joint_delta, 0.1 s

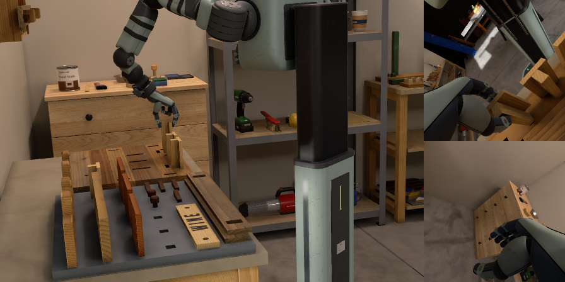R joints 149 77 34 118 53 6 -64, 468 -351 274, 1 0 -100, 98 18 1, 50, tips 13 8 105, 18 71 106, 3 71 105, -10 72 102. L joints 112 -3 -20 96 -58 -34 -108, 393 169 126, -1 0 -100, 58 81 -1, 28, tips 13 -18 104, 20 -59 105, 5 -59 105, -8 -36 47. Torso joints 830. Base. Camera -1093 1570 540, 66 -72 -23, -74 -67 -5

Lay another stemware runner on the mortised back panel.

Rt500500500i500500500m500499500 L495506499503495508484485t501490498i500504499m500504498r500500500 B500500500
